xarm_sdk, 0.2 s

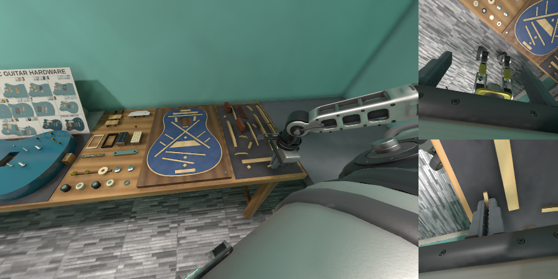R 243 -420 24, 0 0 -100, 89 -46 0, 5. L 458 159 497, 0 0 -100, 0 -100 0, 110. Base. Head -31 46. Camera 109 -41 492, 59 -35 -72, -51 -86 0
right.set_servo_cartesian([243.4, -420.3, 24.2, 179.9, -0.1, 62.8])
right.set_gripper_position(37)
left.set_servo_cartesian([458.2, 158.7, 496.6, -180.0, 0.0, 0.0])
left.set_gripper_position(850)
base.move(0.0, 0.0, 0.0)
head.move(-30.9, 46.4)

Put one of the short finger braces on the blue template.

right.set_servo_cartesian([273.3, -401.5, 46.5, 179.4, 0.2, 67.9])
right.set_gripper_position(0)
left.set_servo_cartesian([458.3, 158.9, 496.6, -180.0, 0.0, 0.0])
head.move(-30.8, 46.3)
